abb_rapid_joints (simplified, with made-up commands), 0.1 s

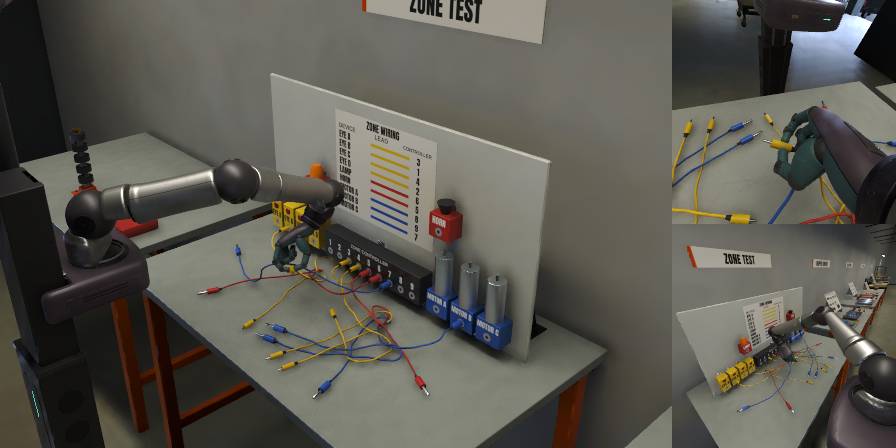R joints 39 77 52 60 133 -108 56, 492 -181 117, -26 -37 -89, -79 62 -3, 1, tips 18 35 106, 20 56 108, 7 46 62, -10 44 55, -22 42 50. Torso joints 800. Base. Camera -443 -1529 1077, 56 70 -45, 77 -64 -2
MoveAbsJ [39.0,77.4,52.4,59.6,133.4,-107.9,56.4], v10, fine, tool0;
g_MoveTo 1.3;
Set_thumb [17.6,34.7,106.2];
Set_index [20.4,56.2,108.2];
Set_middle [6.6,45.7,61.9];
Set_ring [-10.3,43.8,55.1];
Set_little [-22.2,42.2,50.2];
Set_torso [799.6];
Set_base [0.0,0.0,0.0];

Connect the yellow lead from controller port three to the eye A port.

MoveAbsJ [30.9,72.0,53.1,67.2,129.5,-107.8,50.8], v400, fine, tool0;
g_MoveTo 0.0;
Set_thumb [19.1,45.0,100.9];
Set_index [21.0,45.4,101.9];
Set_middle [6.6,45.9,61.7];
Set_ring [-10.4,44.0,54.6];
Set_little [-21.6,41.7,50.8];
Set_torso [801.6];
Set_base [0.0,0.1,0.0];
